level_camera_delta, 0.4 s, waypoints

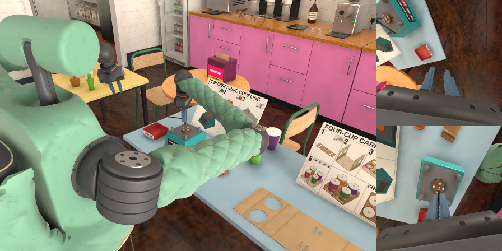R -29 743 1316, 0 100 -1, -28 -1 -96, 4. L -343 586 1313, 9 95 29, -99 13 -11, 24. Base. Camera 946, -1 51 86, 100 1 0

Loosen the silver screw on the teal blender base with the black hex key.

R501508500500500500496 L500500500 B500500500
